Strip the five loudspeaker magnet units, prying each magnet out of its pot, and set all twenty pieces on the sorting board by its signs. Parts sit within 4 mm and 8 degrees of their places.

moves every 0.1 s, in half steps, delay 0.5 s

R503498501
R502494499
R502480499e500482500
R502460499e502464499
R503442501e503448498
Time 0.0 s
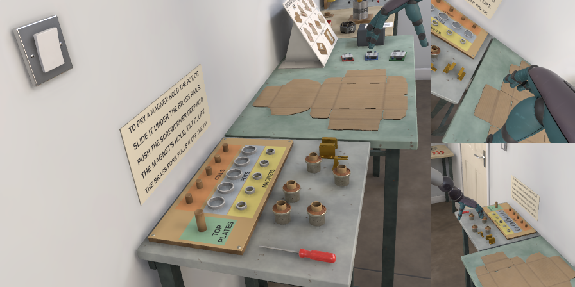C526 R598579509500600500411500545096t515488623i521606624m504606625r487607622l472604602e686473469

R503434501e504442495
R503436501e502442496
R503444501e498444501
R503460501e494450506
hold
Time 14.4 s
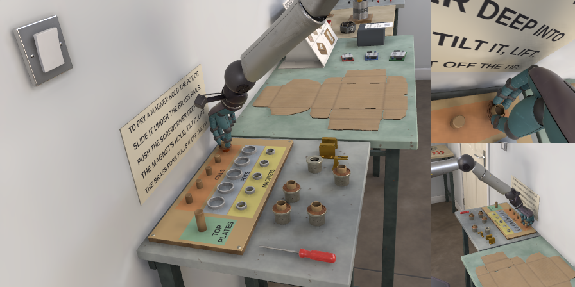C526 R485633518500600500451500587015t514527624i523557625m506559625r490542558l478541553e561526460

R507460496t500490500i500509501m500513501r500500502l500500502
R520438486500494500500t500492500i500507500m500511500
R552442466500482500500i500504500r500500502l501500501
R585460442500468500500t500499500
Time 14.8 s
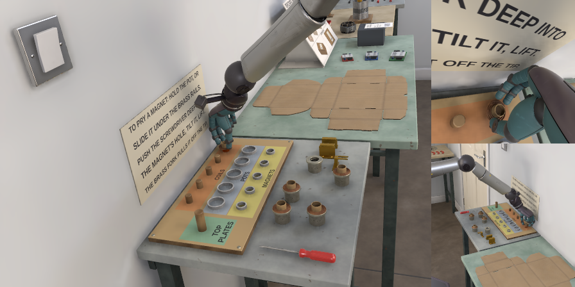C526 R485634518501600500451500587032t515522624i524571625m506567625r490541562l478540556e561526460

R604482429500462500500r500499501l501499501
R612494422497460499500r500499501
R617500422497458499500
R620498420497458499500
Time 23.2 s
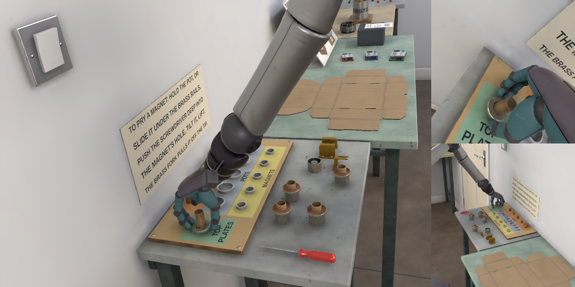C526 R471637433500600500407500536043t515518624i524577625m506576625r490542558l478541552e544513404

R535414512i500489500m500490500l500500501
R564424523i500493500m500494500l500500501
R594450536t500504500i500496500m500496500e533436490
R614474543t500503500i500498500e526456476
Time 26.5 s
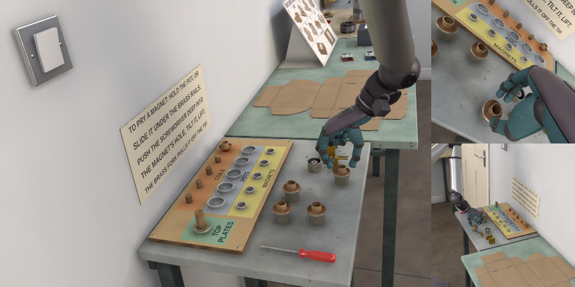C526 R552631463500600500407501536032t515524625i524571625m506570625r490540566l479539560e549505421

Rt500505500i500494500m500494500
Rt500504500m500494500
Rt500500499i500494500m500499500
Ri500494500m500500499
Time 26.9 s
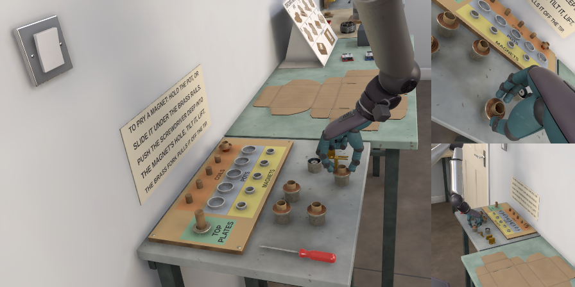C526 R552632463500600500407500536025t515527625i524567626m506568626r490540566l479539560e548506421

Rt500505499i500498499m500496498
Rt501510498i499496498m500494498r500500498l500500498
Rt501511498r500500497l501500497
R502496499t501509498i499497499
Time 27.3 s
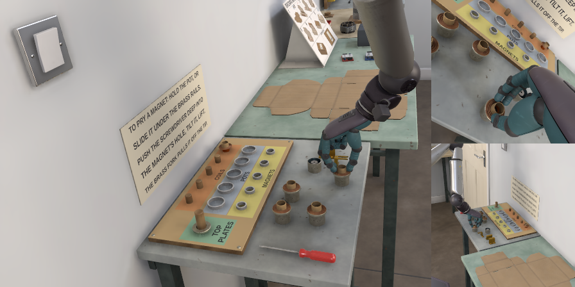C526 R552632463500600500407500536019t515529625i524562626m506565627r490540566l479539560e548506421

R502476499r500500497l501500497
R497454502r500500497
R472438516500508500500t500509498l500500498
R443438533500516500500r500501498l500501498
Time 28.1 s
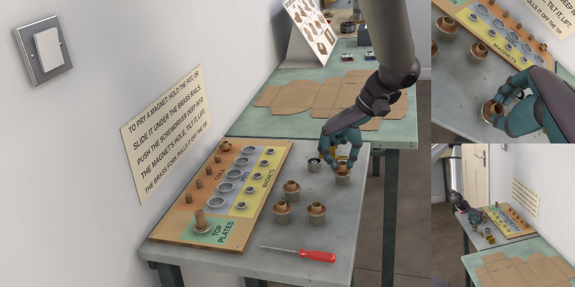C526 R551626464500600500407500537018t515529625i524562626m506564626r490540561l479539555e551500419

R373498572503536501500
R373498572503536501500
R372500571503536501500
R370498572501538502500
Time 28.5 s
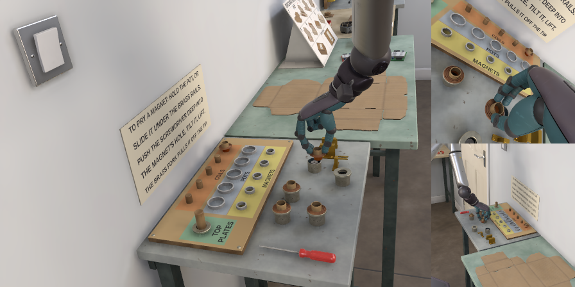C526 R535621473501600499414501551018t515530625i524562626m506565626r490541559l479540553e554495417

R371498573501538502500
R372496575501538502500
R374496574501536502500
R380500568500534500500
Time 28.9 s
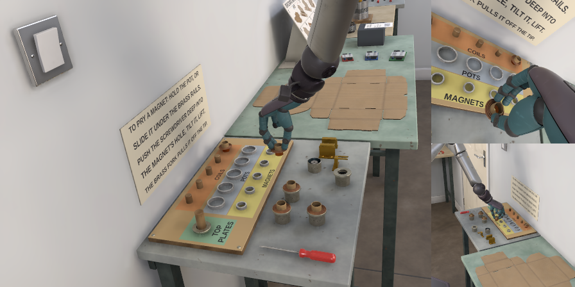C526 R514621484501600500425501567018t515530625i524562626m506565626r490542558l479541553e555497423

R408518553500528500500e483592551
R441534534e480582530
R475534517e485556513
R492520507501504502500e490530503
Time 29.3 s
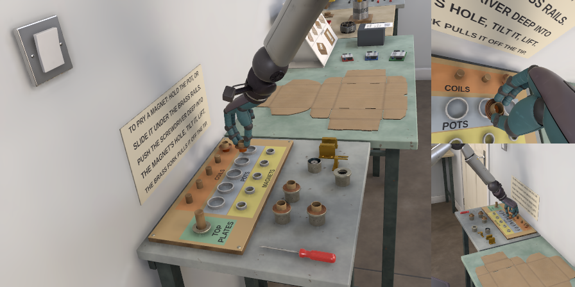C526 R493622496501600500441501581018t515530625i524562626m506565626r490542558l479541553e556503438

Re496512500
hold
hold
hold
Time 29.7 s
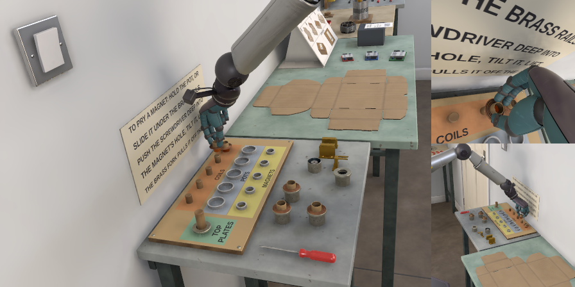C526 R480626502501600499451501587018t515530625i524562626m506565626r490542558l479541553e554516445

R504500502
R506504506
R506512506
R505520504
R503530501
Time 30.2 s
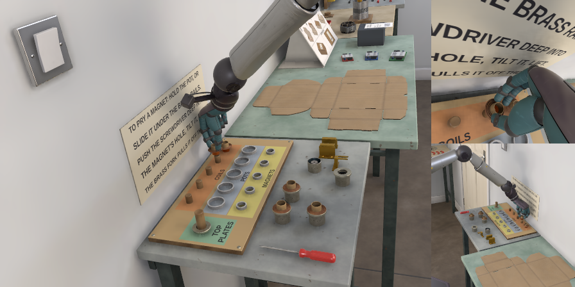C526 R480627503500600500452501588018t515530625i524562626m506565626r490542558l479541553e553517445

R503536501
R503530501i500496499r499501499
hold
hold
hold
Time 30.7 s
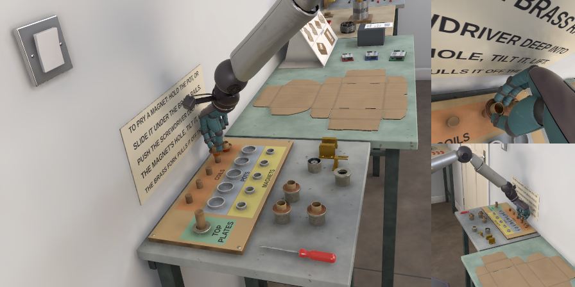C526 R480629504501600499452501588016t515531625i524562626m506563626r490542558l479541553e553519446

hold
Rt501505499i500499500
Rt499500500i499500500
Rt500498500i500502500m500502500
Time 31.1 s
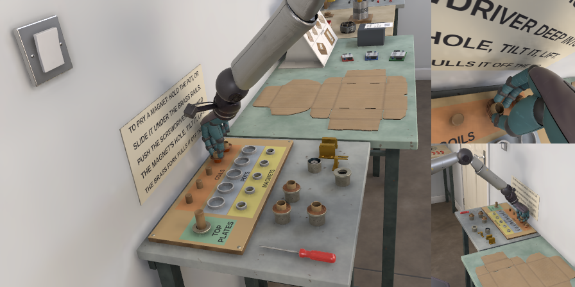C526 R480633503500600499452501588014t514530625i524560625m506559624r490542557l478541553e552522445

R504502502t500496500i500505500m500505500
Rt500494499i500509500m500508500r500500502l500500502
Rt500495499i500510500m500507501
Ri500506500m500505501r500498506l501497503
Rt501500500i500501500l501498503
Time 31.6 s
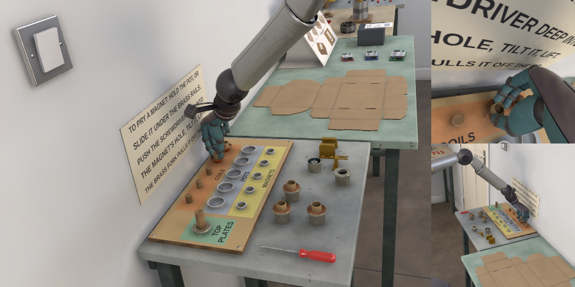C526 R480633503500600500452501588014t514529625i524560625m506559624r490542557l478541553e552522445

R503482498r500499504l500500503
R505454497500498500500t500502500r500500502l500500503
R526440485500492500500t500489500i500512500m500512500r500500502
R559446466500484500500t500489500i500512500r500500502
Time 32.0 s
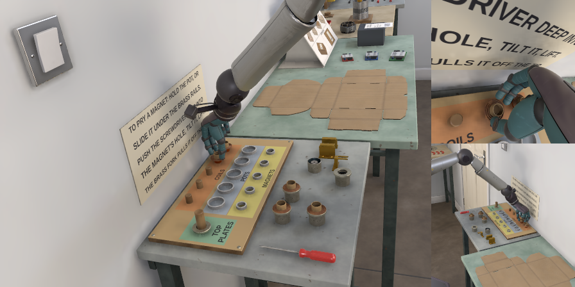C526 R480634504500600500452501588030t514523624i524569625m506567625r490542560l478541555e552522446

R595466448500474500500m500510500l501500501
R613484436500468500500i500503500
R622492431500466500500
R623496430500466500500
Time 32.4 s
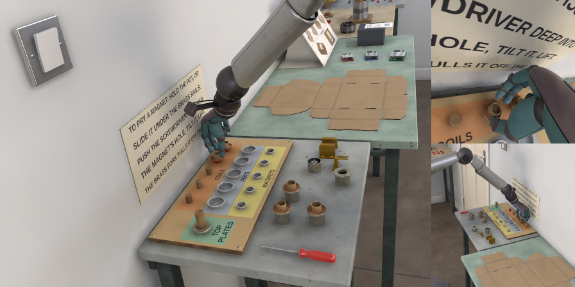C526 R481629503500600500451500587032t515523624i524571625m506570625r490540564l478539558e553518445

R624496431499468498500e478478393
R625496433499468498500
R625496433497468499500
R625496433498466501500
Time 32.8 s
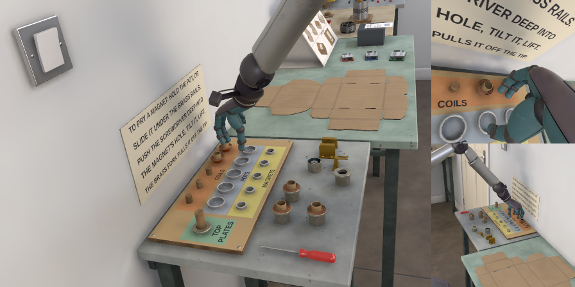C526 R497625494500600500438500578051t515514624i524580625m506580625r490541566l479539559e554504435

R623496432498466501500e498494464
R623498432500466500500e497498474
R620498432500466500500e497500486
R619498434500468500500e497502499
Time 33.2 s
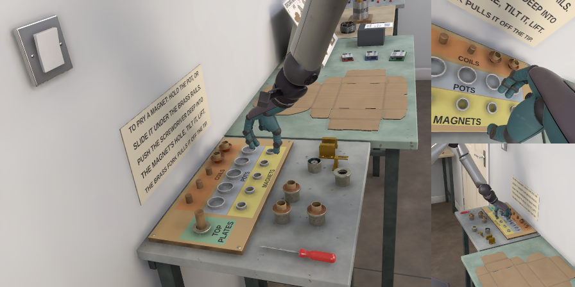C526 R516624483501600500425501566051t515513624i524580625m506580625r490541566l479539559e551501418

R607498441498472501500e497506506
R588498452497476499500
R560498468497484499500
R534498483
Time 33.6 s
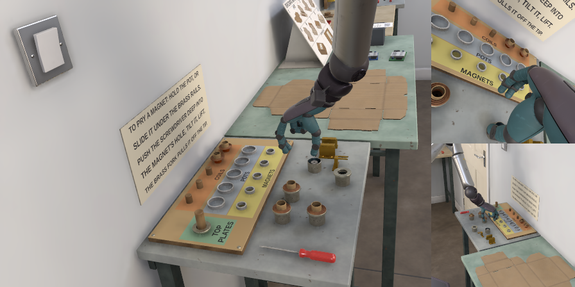C526 R536624472500600500414500550051t515513624i524580625m506580625r490541566l479539559e550500413

R515500494500496500500
hold
hold
hold
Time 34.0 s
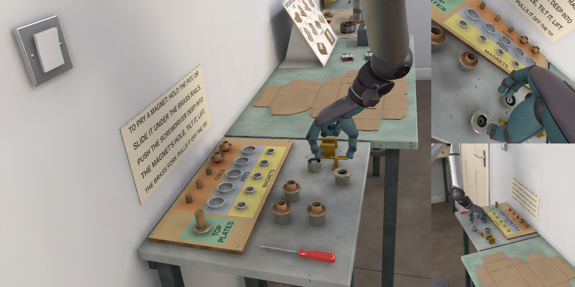C526 R550624464500600500407500538051t515513624i524580625m506580625r490541566l479539559e550501414

R500524500
R500548500
R500564500
R500558500e475564512
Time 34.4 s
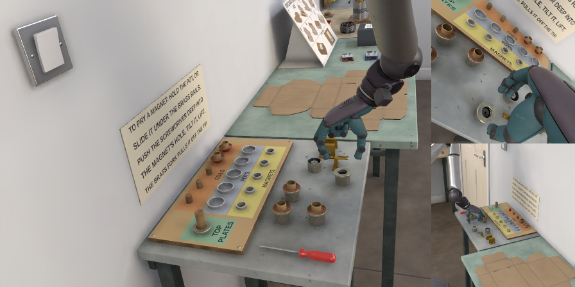C526 R552624463500600500407500536051t515513624i524580625m506580625r490541566l479539559e550501414

R500538500
hold
R502506499
Rt500506500i500495500m500495500
hold
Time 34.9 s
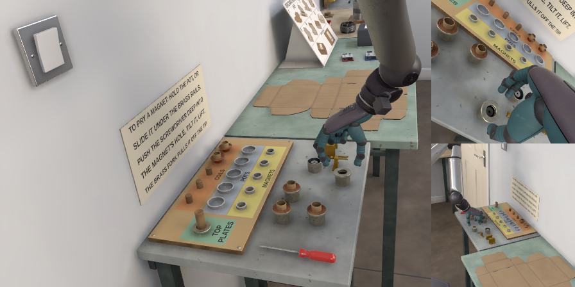C526 R552631463501600500407501536051t515513624i524580625m506580625r490541566l479539559e547509417

Rt500506500i500495500m500495500
Rt500504500i500495500m500495500
Rt500504500i500495500m500495500
Rt500504500i500495500m500495500
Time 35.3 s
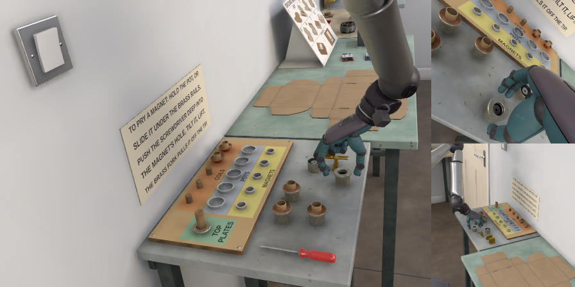C526 R552634463500600500407500536051t515514624i524580625m506580625r490541566l479539559e545512417

Rt500504500i500495500m500495500
Rt500501500i500499500m500499500
Rt500506498i500498499m500499499r500500499l500500499
Rt501510498i499497499m500498499r500500497l500500497
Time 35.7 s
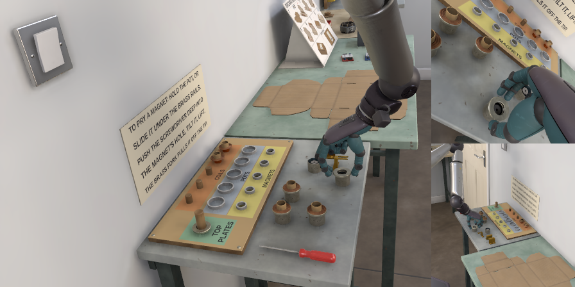C526 R552634463500600500407500536038t515520625i524573625m506573625r490541566l479539559e545512417

R503496501m500497499
R503476501i499495500m500495499r500500497
R497454499i500495499r500500497l501501498
R473436490l501501498
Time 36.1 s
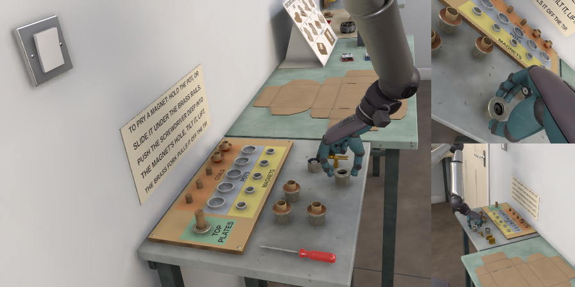C526 R552634463500600500407500536035t515521625i524571625m506570625r490541566l479539559e545512417

R446434478m500496499r500500497l501501498
R411450465r500501497l500500498e528434431
R386472457e520456426
R371488452r500501497l500500498e511476431
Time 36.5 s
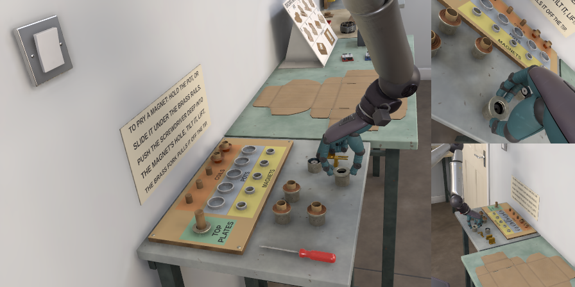C526 R552632463500600500407500536033t515522624i524571626m506570625r490540562l479539556e546510416

R365496448e508486442
R365498448e505494453
R366498447r500501499l500501499e504498463
R366498447e501502474
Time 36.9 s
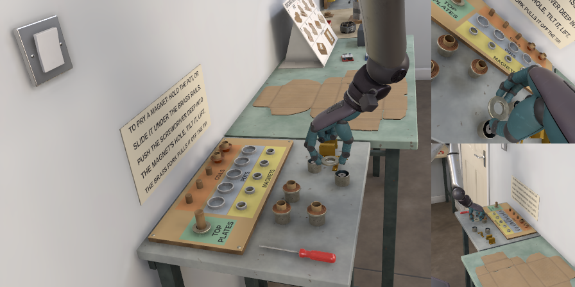C526 R540623459501600500407500536033t515522624i524571625m506570625r490541559l479540553e551498407

R366498447e498504485
R365498448e495508499
R366498450e493512511
R366498450e490516527
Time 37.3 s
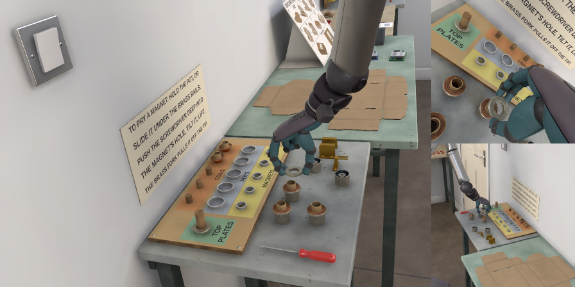C526 R518623450501600500407501536033t515522624i524571625m506570625r490542557l479541552e552497399

R368498451e488518544
R379500454e484524553
R395504461
R432504474
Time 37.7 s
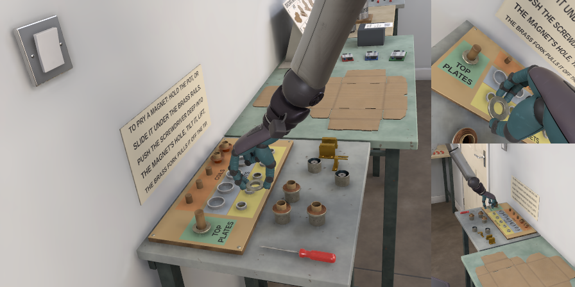C526 R496623442501600500407501536033t515522624i524571625m506570625r490542556l478541551e552497398

R465502488
hold
hold
hold
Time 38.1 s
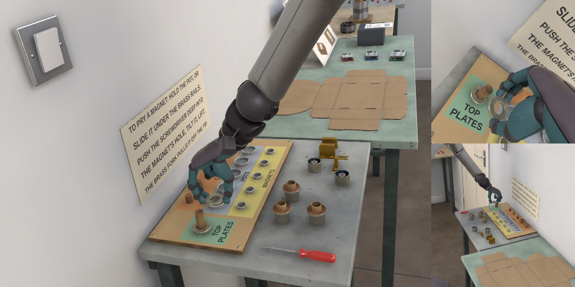C526 R476624434501600500407501536033t515522624i524571625m506570625r490542556l478541551e550500405

R501508502
R501518502
R503534501
R503542501
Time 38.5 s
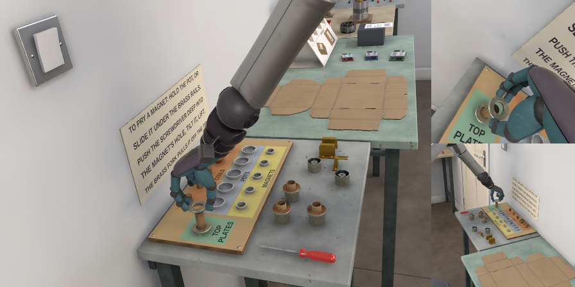C526 R471624432501600500407501536033t515522624i524571625m506570625r490542556l478541551e549502407

R504550500
R503550501t500506499i499495500m500496499r499501499
R503536501i500497500
R503520501i500499500m500499500r500500501
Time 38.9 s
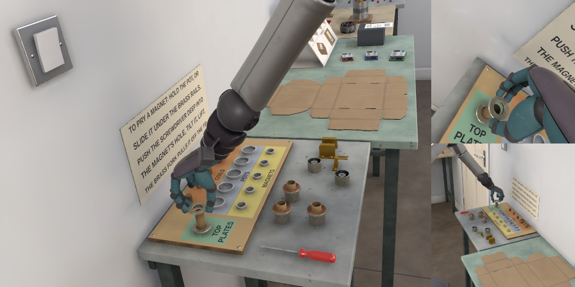C526 R471627433500600500407500536033t515522624i524571625m506570625r490542556l478541551e548504407

Rr500500501
hold
Rl501500501
Rr500500501
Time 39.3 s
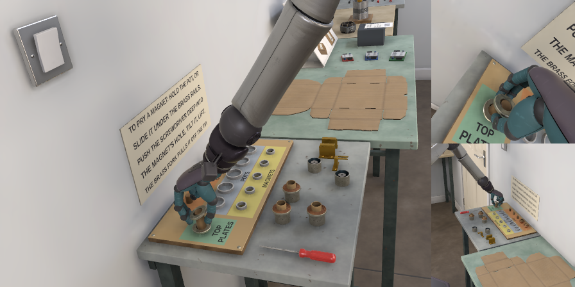C526 R471635433501600500407501536021t516530623i523566625m506565624r490543556l478541551e545511403

Rt500501500i500501500m500501500r500499501
Rt500495501i500505501m500506501r500498504l500500503
Rt500489501i500510501m500511501r500498506l500499503
Rt500488501i500510501m500512502r500499504l501498506
Rt500490500i500507500m500510501l501498505
Rt500495500m500504500r500500502l500499504
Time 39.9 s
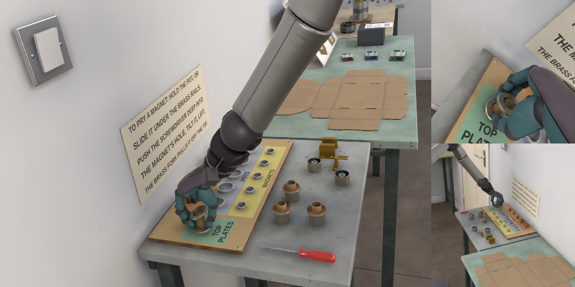C526 R471635433500600500407500536021t515529623i524566625m506565624r490542558l479541552e544512403

Rt500498500m500501500
Rr500500502
R503482501r500500502
R503456501
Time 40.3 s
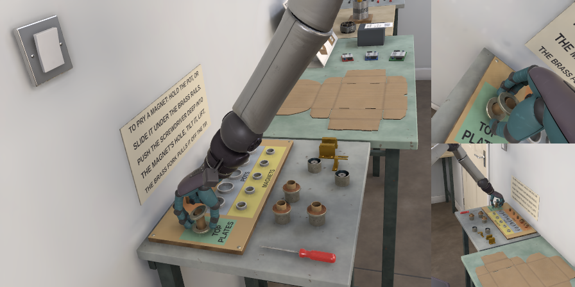C526 R471636432501600500407500536043t515518624i524576626m506577625r490541563l479539558e544512403

R516434507t500505500i500495500m500495500
R539424517
R571436528t500505500i500495500m500495500e535432494
R598458538t500504500i501500500m500496500e528448472
R615478545t500502500i500499500m500498500e521466460
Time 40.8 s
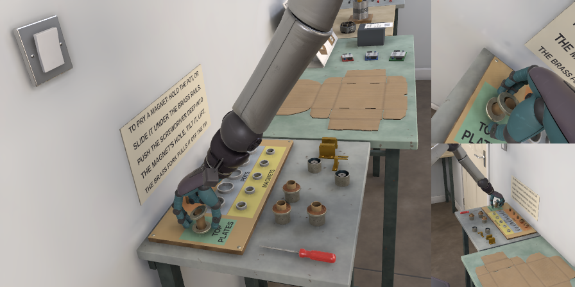C526 R471635433500600500407500536046t515516624i524577625m506578625r490540565l478539560e545510403

R622490548t500507499i500496499m500497499r500500497l501500498e514478464
R627492552t500501500i499498500m500499500r500499500l501500500e511484475
R627492552t500505499i500497499m500497499r500500499l500500499e509486488
R627492552t500498501i500500501m500501501r500500502l500500501e507488500
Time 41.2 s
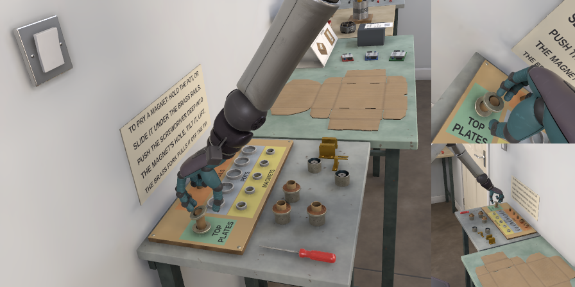C526 R477624435500600500407500536036t515521624i524572625m506573625r490540566l478539560e550500403

R626494550e506490510
R615494547r500500501e504492519
R596496539t500499500e502496520
R569496528
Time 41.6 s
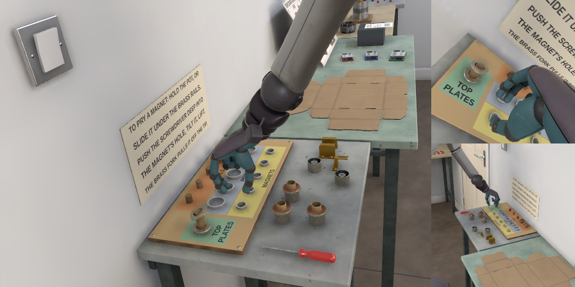C526 R496622443500600500407500536030t515525624i523570625m506570625r490540565l479539559e552496398

hold
hold
hold
hold
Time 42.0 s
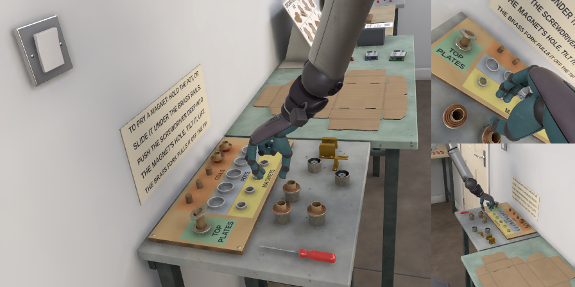C526 R515621451500600500407500536032t515523625i524570626m506571626r490540566l479539560e553495399

R501524502
R499548503
R501564502
R500558500
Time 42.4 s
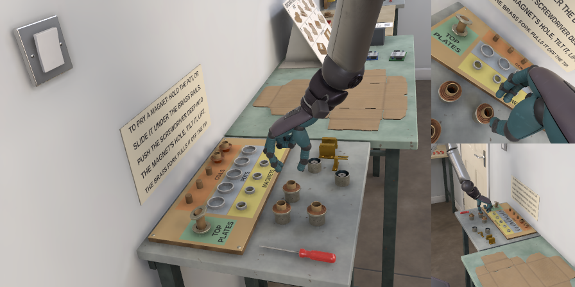C526 R522621453500600500407500536032t515523624i524570626m506571626r490540566l479539560e553495401

R502540499
hold
hold
Rt500505500i500493500m500494500
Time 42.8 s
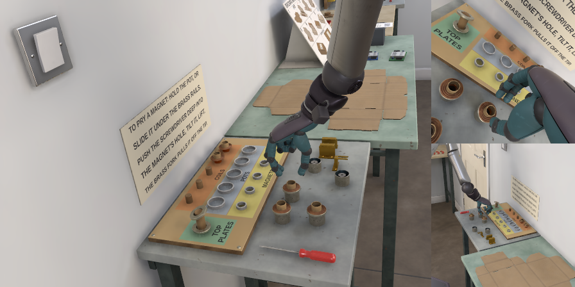C526 R521627454501600500407501536032t515523624i524570626m506571626r490540566l479539560e550500401

hold
R503498501t500505500i500493500m500494500
Rt500505500i500499499m500499499
Rt500505500
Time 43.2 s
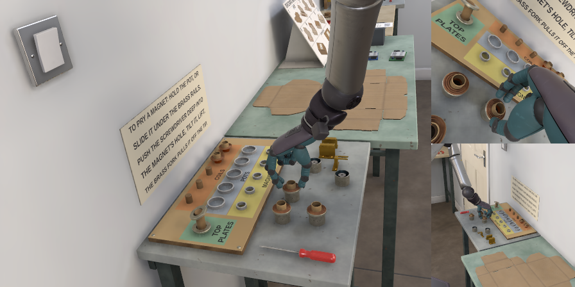C526 R521632453501600500407500536032t515523624i524570626m506571626r490540566l479539560e547505401

Rt500501499i500497499m500498499
Rt500504498i499494499m500494498r500500498l500500499
Rt500505498r500500497l501500497
R503496501
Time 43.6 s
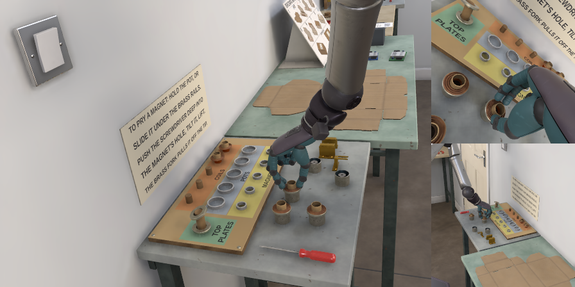C526 R521632453500600500407500536021t515528625i524563626m506565626r490540566l479539560e547505401

R503480501r500500497e507486496
R499462503500502500500r500500497l500500498e517466497
R483442514500508500500m500496499l500500498e529448502
R464436530500516500500r500500497l500500498e533442513
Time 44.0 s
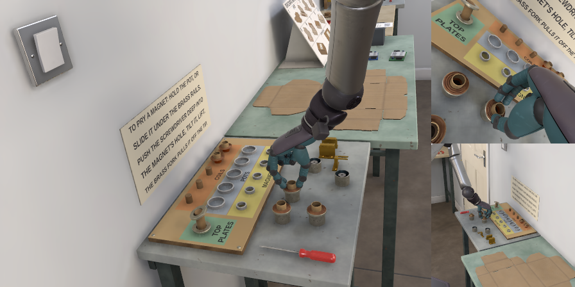C526 R521632453500600500407500536020t515528624i524562625m506565625r490540565l479539559e547505401

R438450549500526500500l501501498e524458526
R417470564500536500500e511482540
R404488573500542500500r500501498l500501498e500502553
R397496577500544500500
